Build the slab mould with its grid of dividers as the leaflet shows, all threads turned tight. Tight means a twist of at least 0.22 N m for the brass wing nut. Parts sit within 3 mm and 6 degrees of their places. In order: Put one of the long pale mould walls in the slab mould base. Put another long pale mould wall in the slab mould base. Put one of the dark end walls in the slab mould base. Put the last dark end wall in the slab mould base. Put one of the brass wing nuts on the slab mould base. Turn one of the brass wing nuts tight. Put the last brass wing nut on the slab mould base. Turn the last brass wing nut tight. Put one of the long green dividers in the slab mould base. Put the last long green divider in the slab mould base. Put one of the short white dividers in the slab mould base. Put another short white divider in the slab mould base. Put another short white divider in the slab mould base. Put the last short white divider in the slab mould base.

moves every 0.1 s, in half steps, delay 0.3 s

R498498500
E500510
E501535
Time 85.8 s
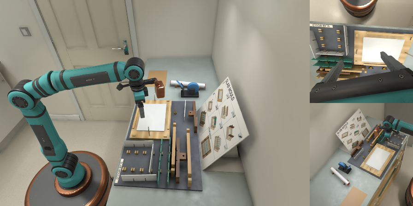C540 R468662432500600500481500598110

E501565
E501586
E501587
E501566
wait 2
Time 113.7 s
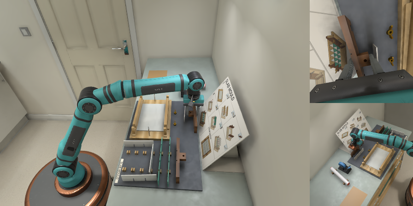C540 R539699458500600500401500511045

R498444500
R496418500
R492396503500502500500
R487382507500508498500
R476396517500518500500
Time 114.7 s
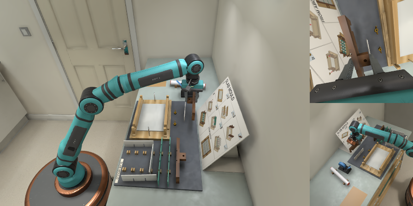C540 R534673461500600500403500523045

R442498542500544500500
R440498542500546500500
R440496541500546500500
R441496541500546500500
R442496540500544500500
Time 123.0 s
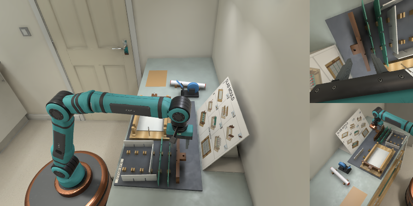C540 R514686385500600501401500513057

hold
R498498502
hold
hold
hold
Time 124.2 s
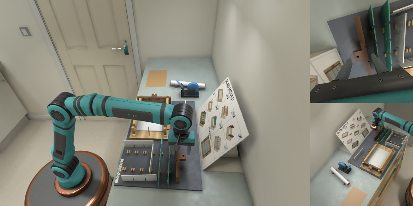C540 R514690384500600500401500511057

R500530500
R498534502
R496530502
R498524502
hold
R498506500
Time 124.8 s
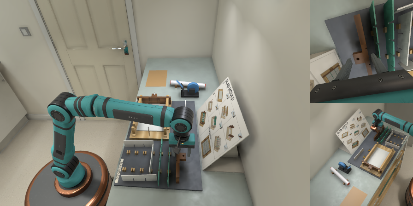C540 R514696384500600500401500511057

hold
hold
hold
R498496502500498500460
R498496502500498500460
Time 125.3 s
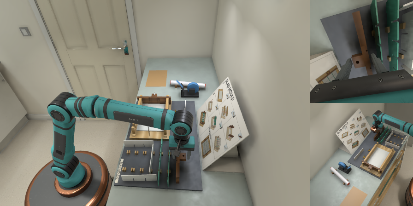C540 R514699384500600500401500511057

R498496502500500500460
R498496502500500498490
R498494502500500498490
R496478502500500500490
R496458502500500500500
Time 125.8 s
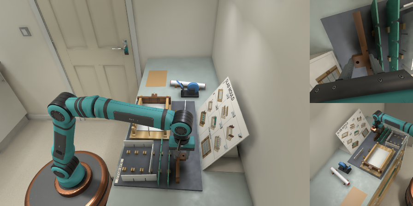C540 R514699384500600500401500510045

R498428500
R496406502
R493388507500506500500
R485386514500512500500
R475410525500524500500
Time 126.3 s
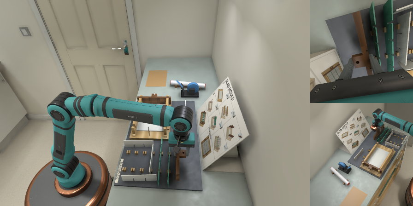C540 R514689384500600500401500510045

R467442537500536500500
R461472543500542500500
R459488546500546500500
R458494546500546500500
R458496546500546500500
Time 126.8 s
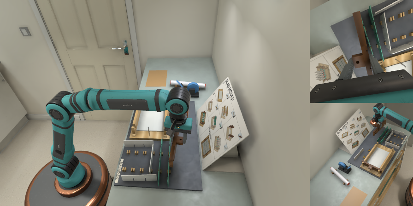C540 R509672389500600500404500529045

R458496546500544500500
R457496547500544500500
R459496546500544500500
R458496547500544500500
R457498545500546500500
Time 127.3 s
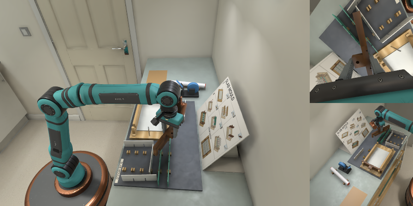C540 R501672399500600500420500560045

R457496545500546500500
R458496545500546500500
R458496546500544500500
R458496547500544500500
R458496548500544500500
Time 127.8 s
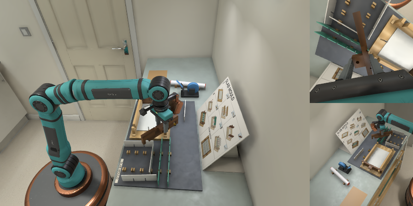C540 R492672409500600500446500584045

R458496547501546498500
R459496546501546498500
R459496546500544500500
R459500546502544500500
R461506542502540500500
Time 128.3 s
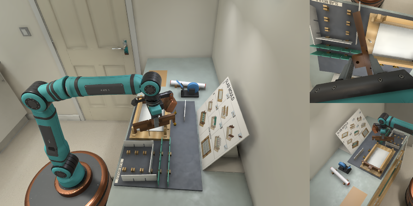C540 R483672419500600500478500597045

R465516537500536500500
R475522525500526500500
R484528516500516500500
R493520509
hold
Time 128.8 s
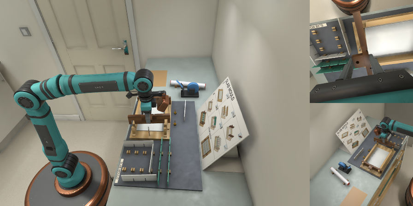C540 R476675427500600500507500600045

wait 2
R498498500
hold
R498498498
R498498498
hold
R498498500
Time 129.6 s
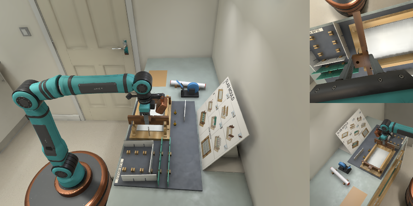C540 R475678428500600500510500600045

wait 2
R498502500
R498506500500502500500
R498516500
R498522500
R498530500
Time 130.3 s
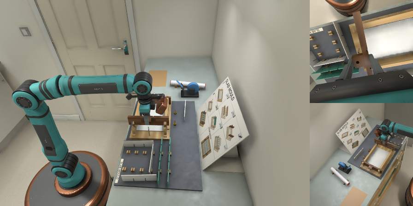C540 R475678428500600500510500600045

R498532500
R496536500
R498536500
R496534500
R498532500
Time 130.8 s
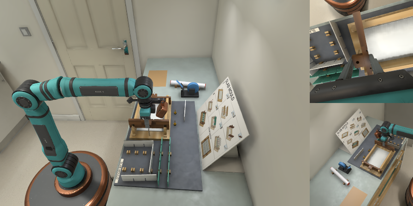C540 R475685428500600500510500599045

R498526500
R498522500
R498518500
R498514500
hold
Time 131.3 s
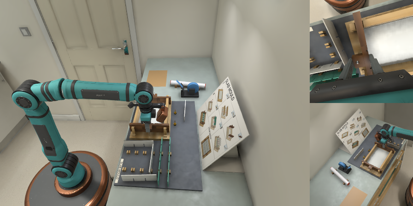C540 R475693428500600500510500599045

hold
hold
R498500500500500500510
R498500500500500500508
hold
hold
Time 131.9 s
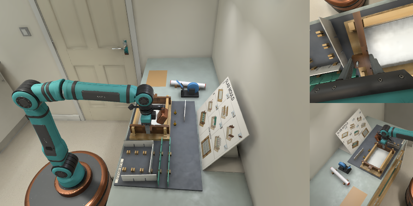C540 R475695428500600500510500599045

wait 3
R498480500
R498462502500498500500
R505442506500492500500
R513436509500484498500
R523450514500472500500
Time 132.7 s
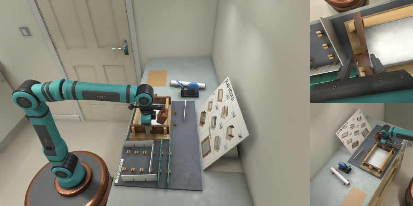C540 R475692428500600500510500599053

R531470520500462500500
R538488521500458500500
R539496522500456500500
R538498522500456500500
R538498523500456500500
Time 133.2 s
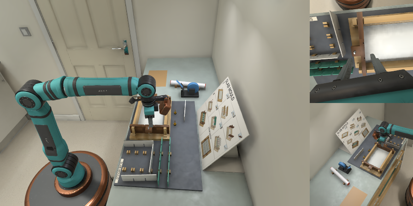C540 R481683431500600500489500599053

R539498524500456500500
R539498523500456500500
R539498522500456500500
R536498522501456498500
R538498522501456498500
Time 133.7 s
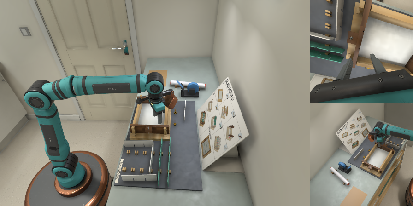C540 R489683435500600500459500591053

R538498523500456500500
R539496522500456500500
R538498523500456500500
R538496521501456499500
R538498523500456500500
